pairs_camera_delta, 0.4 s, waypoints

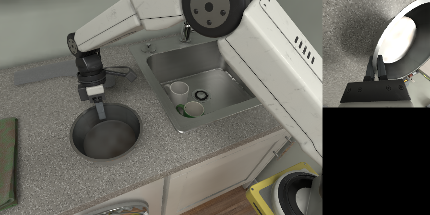R -164 16 585, 8 86 50, 31 45 -84, 7. Camera 1446, 3 -66 -75

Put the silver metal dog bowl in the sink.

position x=+129 y=-55 z=+54 rotation rx=+0.5 ry=-16.1 rz=-19.1 grip=-7
